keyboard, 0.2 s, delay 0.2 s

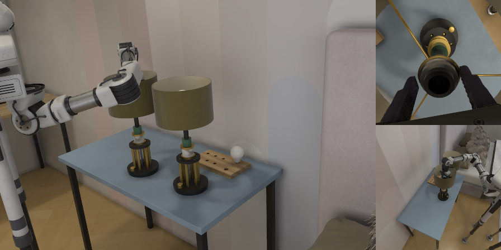R -278 459 1569, 0 100 1, -93 1 -37, 59. Base. Camera 802, -3 35 94, 100 8 0

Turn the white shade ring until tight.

> x5
